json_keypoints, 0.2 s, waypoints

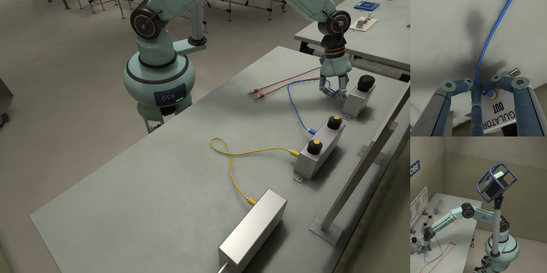R 478 496 885, 35 8 -93, 71 63 32, 0, tips 0 0 134, 12 6 128, -10 0 134. Camera 941 -205 1430, -66 26 -71, 42 90 -6
{"arm": {"points": [436.1, 487.3, 997.2, 471.0, 490.0, 882.0, 485.2, 502.6, 888.4], "thumb": [0.0, -0.4, 133.6], "index": [11.7, 6.3, 128.4], "middle": [-9.6, 0.3, 133.9]}}

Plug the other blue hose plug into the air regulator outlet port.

{"arm": {"points": [441.8, 488.8, 996.2, 473.8, 488.9, 879.7, 493.9, 506.8, 888.7], "thumb": [0.0, 15.8, 118.5], "index": [-5.4, -2.6, 117.4], "middle": [14.5, -8.8, 111.8]}}
